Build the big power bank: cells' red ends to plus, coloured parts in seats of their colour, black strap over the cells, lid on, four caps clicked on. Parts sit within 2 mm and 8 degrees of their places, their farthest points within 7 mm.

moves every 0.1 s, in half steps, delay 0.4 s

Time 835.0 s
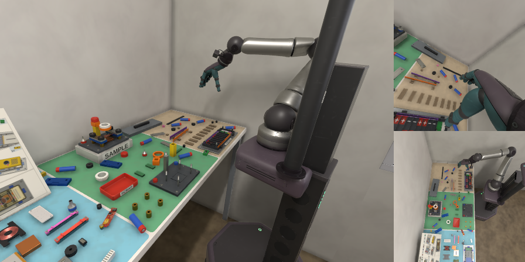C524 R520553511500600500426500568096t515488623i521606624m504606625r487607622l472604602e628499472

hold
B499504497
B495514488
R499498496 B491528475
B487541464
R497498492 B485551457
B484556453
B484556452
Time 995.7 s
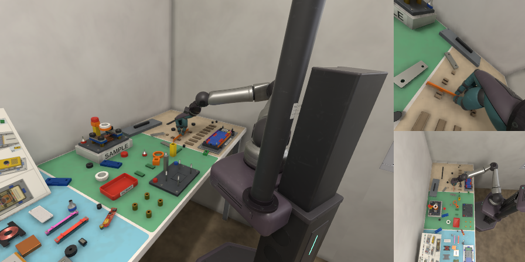C524 R486616502500600500415500553000t515538625i516553626m506544574r490540566l479539559e595544474

R502466499m500500497l500500498
R511446496501502502500m500500497r500500497l500500498
R529432492m500500497r500500497l500500498e530468476
R562432484500502500500e562470460
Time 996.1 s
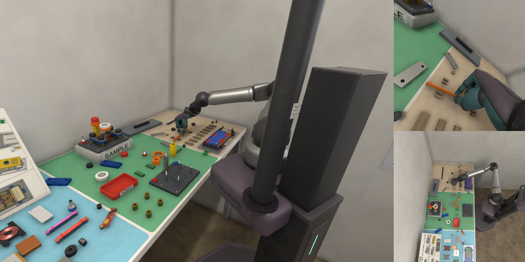C524 R485615502500600500415500552000t515539624i517552625m506544570r490540562l479539556e595543474

R593442475500504500500m500500497r500501498l500501498e586474443
R616462468e604482428
R626478467500504500500e610494417
R631490467m500501498r499501499l500501499e610506409
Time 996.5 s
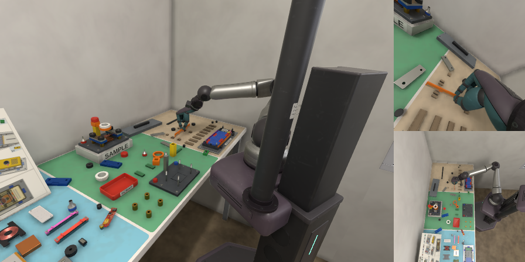C524 R490605501500600500415499553000t515539624i517552625m506544566r490540559l479540553e601538470

R630496466499504498500e605516402
R632502465e598522394
R628508466r500502499
R618520468497502499500
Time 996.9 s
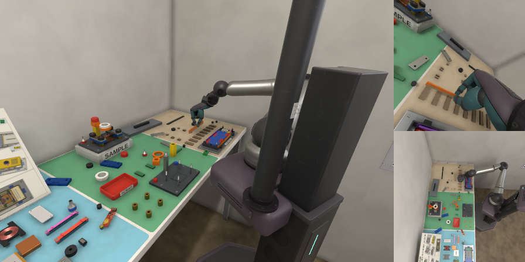C524 R511600496499600501417499555000t515539624i517552625m506544564r490541557l478541552e620536455

R602530471498504501500
R572536480
R541536489e523528464
R517526494499500498500e509518488
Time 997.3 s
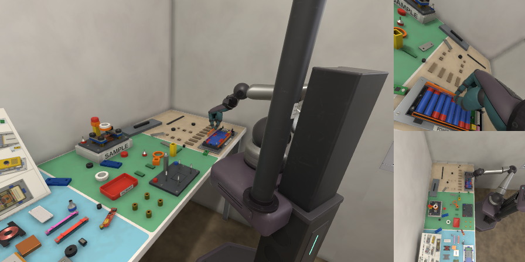C524 R534601490500600501418500557000t515539624i517552625m506545563r490542556l478541551e637540436

hold
hold
hold
hold
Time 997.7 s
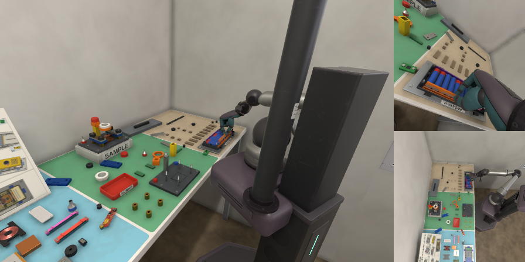C524 R544607488499600500419500558000t515539624i517552625m506545563r490543556l478541551e642545427

hold
R498502501505502502500
R498506501510502505500
R497510499510502505500
R499512498
R499512498
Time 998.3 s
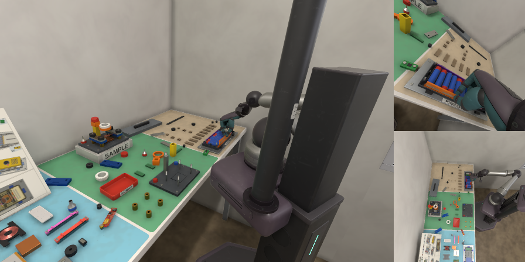C524 R544608488500600500419500558000t515539624i517552625m506545563r490543556l478541551e642546427

R499510498
R499510498
R499510498
hold
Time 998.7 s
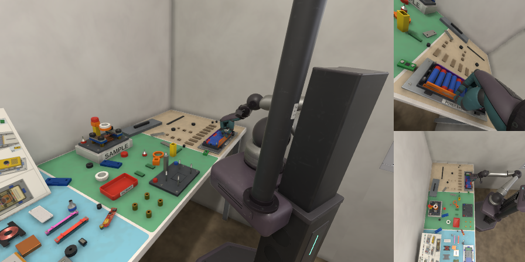C524 R544609488498600505419495559000t515539624i517552625m506545563r490543556l478541551e643547425

hold
hold
R500500500t501506498i501494498
R500498500t500502499i500498499
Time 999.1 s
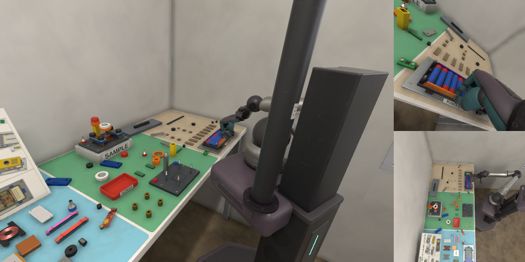C524 R544611488498600505419495559000t515539624i517552625m506545563r490543556l478541551e643547425

R502494499505500507500t500499500i500501500
R501490497507500514500t500497500i500503500
R503486497509500520500t500495500i499505500
R503484497509500520500e522552456
R504490499507500514500t500498500i499505500m500500502r500498502l500499502e516538467
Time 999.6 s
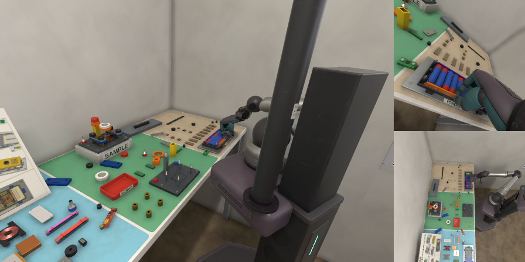C524 R544611488497600505419494559000t515538624i516553625m506545563r490543556l478541551e644548425

Rm500500504r500499504l501498505e505522485
Rm500499504r500499503l500499504
Rm500499507r500499506
R499498498m500500504l500500502
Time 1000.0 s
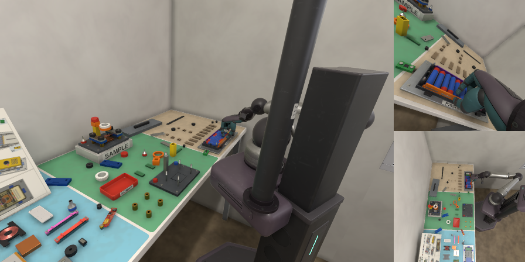C524 R544609488486598511421482558003t515533624i516558625m506545563r490542557l478541552e647555418

Rt500505500i500496500m500500506r500499505l501499504
Rt500504500r500500503
Rt500504500i500495500
Rt500504500i501495500
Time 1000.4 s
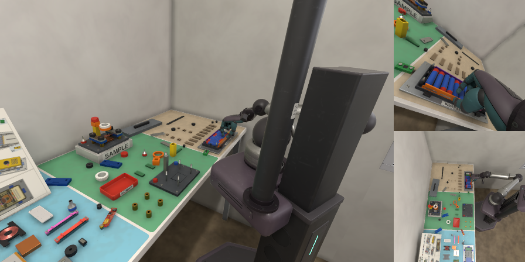C524 R544609488485598511421481558004t515533624i516560625m507544570r490540563l478540556e647556417

Rt500504500i501495500
Rt500504500i501496500
Rt500501500
R499502498t501506498i501493497m500500499r500500499l500500499
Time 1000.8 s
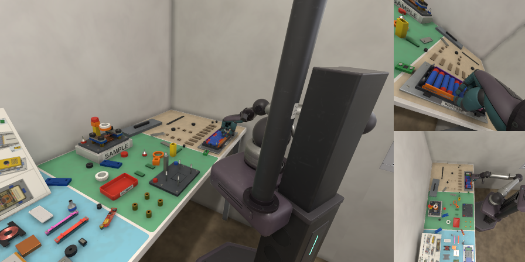C524 R544608488485598511421481558000t515538624i516555626m507544574r490540566l479539559e647556417

R499506498t501511496i502487495m500500497r500500497l500500498
R497508497l501500497
R495510493t500505499i499500500m500500497r500500497
R494510489r500501498l500501499
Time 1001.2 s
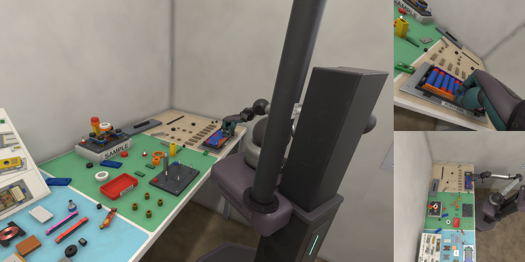C524 R544608488485598511421481558000t515540625i517551626m507544574r490540566l479539559e647556417

R493512488
R495514491t501507498i500497499m500500501r500500501l500500501
R496514495t502510497i502491497m500499500r499500500
Rm500500499r500500499l500500499
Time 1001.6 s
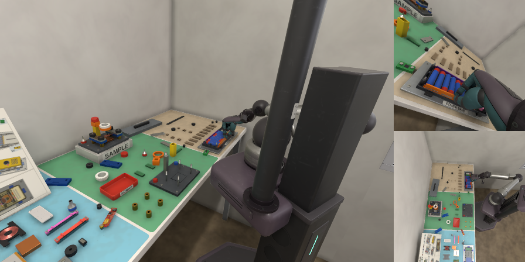C524 R544610487485598511421481558000t514539625i517550625m507544570r490540562l479539556e647556417

hold
hold
Rt503510497m500500499
Rr500501499
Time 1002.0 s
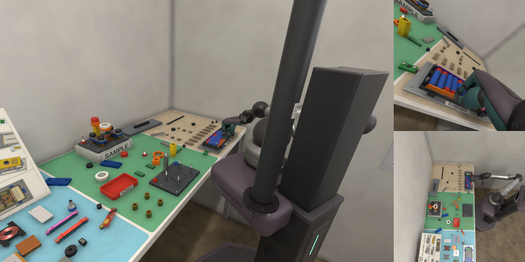C524 R543611486485598512421481558000t513541624i518549625m507543570r490541562l479539557e647556417

R497504499
R497496499499496498500t503502499i499501500m500500501r500500501l501500501
R496486499499492498500t502488500i497519502m500500504r500500502l501500502
R488478502499480498500t502478500i497526501m500500505l500500502
R478476504497470499500t502479500i498526500m500500504r500500502l500500502
R465478504497462497500i500513499r500500502l500500502e486532554
R459482504499458496500e477532566
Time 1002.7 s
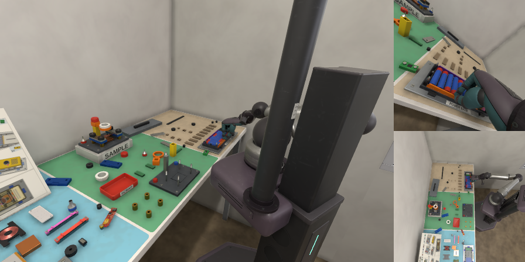C524 R543611486485598511420481557000t513539625i517550625m507544569r490541562l479539556e647556417

R456486503499454496500t500498500r500499502l500500501e471530572
R456490501499454496500e467530574
R454490497499454496500
R454492496499454496500
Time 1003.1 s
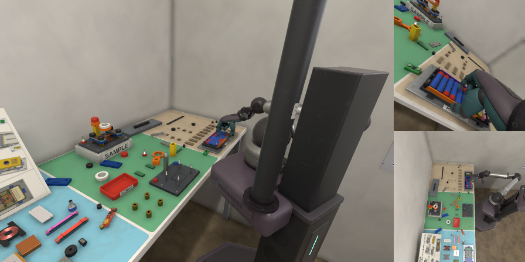C524 R539607486485599507411483542027t515518625i515576626m507544574r490541564l479539559e645559425

R453496494501454496500
R454496489501454496500
R456496484501454496500e452510566
R458496479501454496500e452512560
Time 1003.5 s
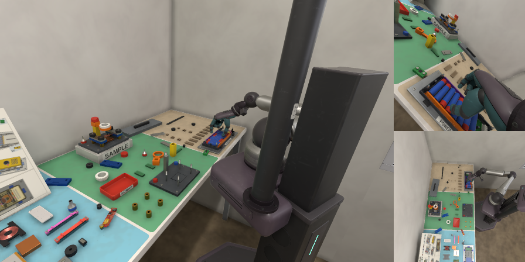C524 R531605487486599502402486515029t515516625i516576626m507544574r490540566l478539559e639564438

R463498473501454496500e454510555
R467498467501454496500e458506547
R473502461502454495500e460506542
R479498459502454495500e462504537
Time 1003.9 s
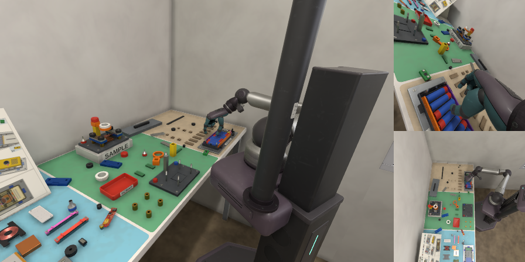C524 R523605485489599499402488487029t515516625i516576626m507544574r490540566l478539559e631566450

R484502457502454495500
R490502455502454495500
R496506453502454495500
R497506452503454497500
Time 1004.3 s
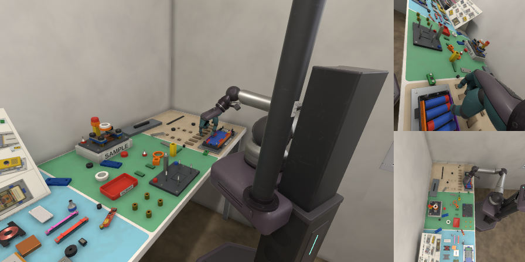C524 R518605479492600497409492460029t515516625i516576626m507544574r490540566l478539559e624567458

R502506452503454497500e472506523
R504508454503454497500e475512520
R507510455503456497500
R507512455503456497500
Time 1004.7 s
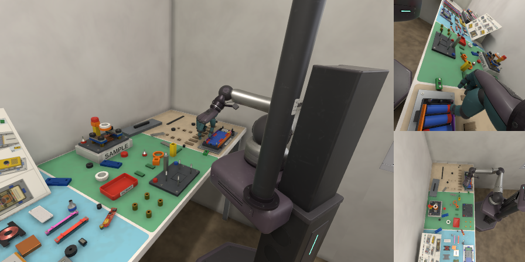C524 R516606471496600497424495436029t515516625i516576626m507544574r490540566l478539559e618566463

R507518461503458497500
R505520468504462499500
R505518479502470499500
R503516486502478499500
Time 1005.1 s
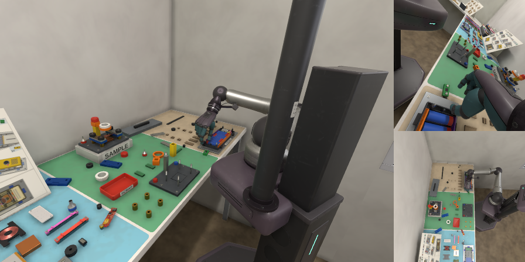C524 R517607463498600498444497417029t515516625i516576626m507544574r490540566l478539559e614568466

hold
R501504497
hold
hold
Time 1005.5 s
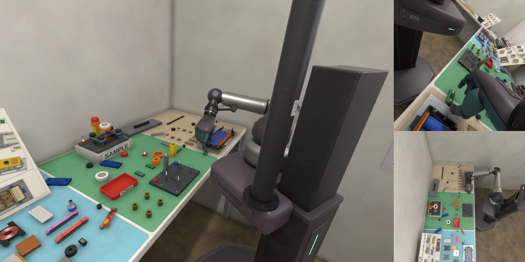C524 R518611458500600500464499407029t515516625i516576626m507544574r490540566l478539559e610568468

R500510500
R499520498500498500500
R499524498
R499520496
R500512494
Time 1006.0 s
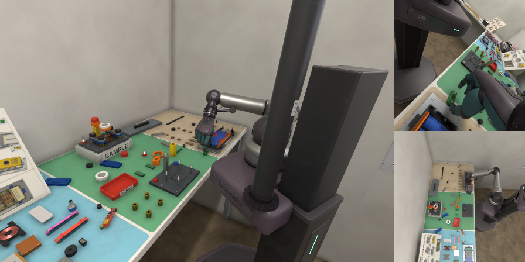C524 R518612458500600500467500406029t515516625i516576626m507544574r490540566l478539559e610568469

R498504488
R495500481
R494500477
R493502475
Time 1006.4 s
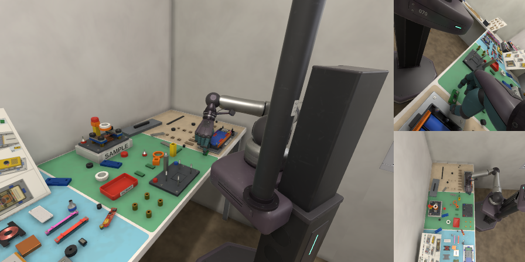C524 R518616458500600500468500405029t515516625i516576626m507544574r490540566l478539559e609570469

R494502477
R496500489
R501496502e500504500
R503496508t500501500e502504499
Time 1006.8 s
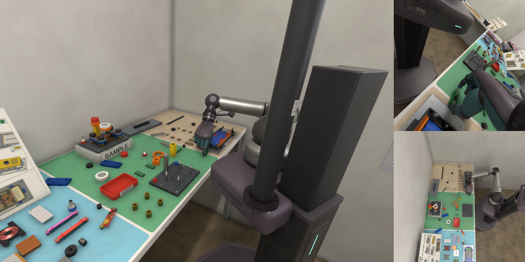C524 R517616455500600500468500405029t515516625i516576626m507544574r490540566l478539559e609570469

Re502502499
hold
hold
hold
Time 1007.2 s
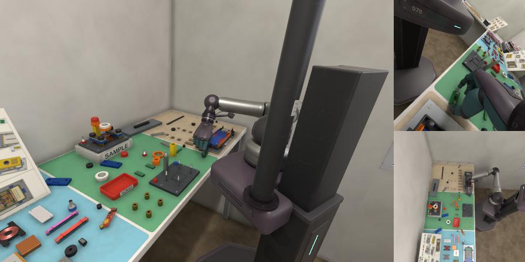C524 R517616454500600500468500405029t515516625i516576626m507544574r490540566l478539559e609570469

R500504500502502499500
R500508500502504499500
R502510499
R501508497
hold
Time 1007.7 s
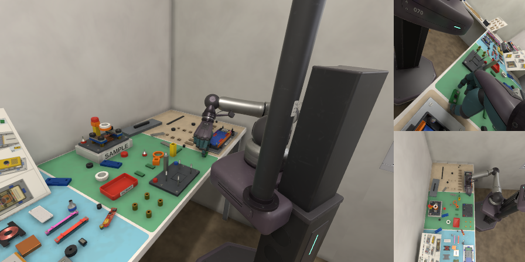C524 R517616454500600500468500405028t515517625i516576626m507544574r490540566l478539559e609570469

hold
R500500500
hold
hold
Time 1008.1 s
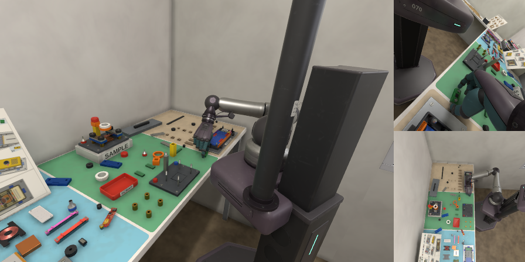C524 R517618455500600501466501406028t515517625i516576626m507544574r490540566l478539559e609570469

Rt500506500i500494500
Rt500511500
Rt500505500i500494500
Rt500501499i500497499
Rt500504498i500492498m500500499r500500499l501500499
R501500497t501509498i501490498m500500497r500500497l501500497
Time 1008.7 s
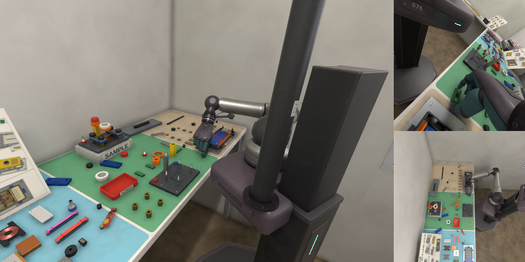C524 R517618455500600501466501406021t515522625i516573626m507544574r490540566l478539559e609570469

hold
Rm500500497r500500497l500500497
R499496498m500500497r500500497
R499486498500504500500m500500497l500500498
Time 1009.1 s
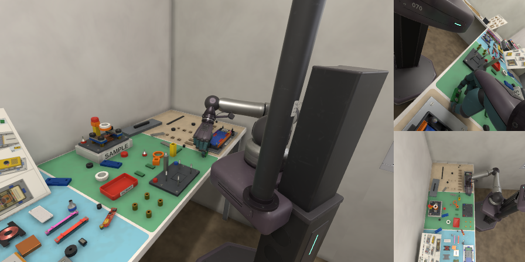C524 R517618455500600501466501406021t515522624i515571625m507544573r490540565l479539558e609570469

R500474500498510501500m500500497r500500497l501501498e507496495
R505462507496520501500e521490488
R510452516494530502500m500500497r500501497l500501498e533488480
R515450529494538502500e541488472
